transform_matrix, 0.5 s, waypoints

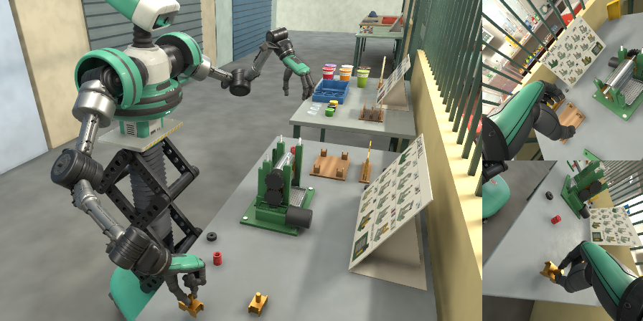R 452 -536 63, 29 -7 -96, 25 97 0, 1, tips 15 34 124, 16 56 125, 6 44 65, -9 41 58, -21 40 52. L 500 219 335, 0 -1 -100, -94 34 0, 62, tips 15 -8 124, 21 -85 126, 4 -86 125, -13 -86 121, -27 -88 109. Base. Camera 777 -1057 706, -32 84 -44, 93 36 -1
right matrix: -0.926 0.248 0.286 0.452 0.237 0.969 -0.074 -0.536 -0.295 -0.001 -0.955 0.063; gripper: 0.001; thumb: 0.015 0.034 0.124; index: 0.016 0.056 0.125; middle: 0.006 0.044 0.065; ring: -0.009 0.041 0.058; little: -0.021 0.040 0.052
left matrix: -0.342 -0.940 0.001 0.500 -0.940 0.342 -0.010 0.219 0.009 -0.004 -1.000 0.335; gripper: 0.062; thumb: 0.015 -0.008 0.124; index: 0.021 -0.085 0.126; middle: 0.004 -0.086 0.125; ring: -0.013 -0.086 0.121; little: -0.027 -0.088 0.109
base: 0.000 0.000 0.000

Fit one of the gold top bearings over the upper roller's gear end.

right matrix: -0.936 0.192 0.295 0.479 0.195 0.981 -0.019 -0.439 -0.293 0.040 -0.955 0.125; gripper: 0.000; thumb: 0.017 0.049 0.119; index: 0.019 0.041 0.119; middle: 0.006 0.045 0.063; ring: -0.010 0.042 0.056; little: -0.021 0.041 0.051
left matrix: -0.342 -0.940 0.001 0.500 -0.940 0.342 -0.010 0.219 0.009 -0.005 -1.000 0.335; ring: -0.013 -0.085 0.122; little: -0.028 -0.087 0.109
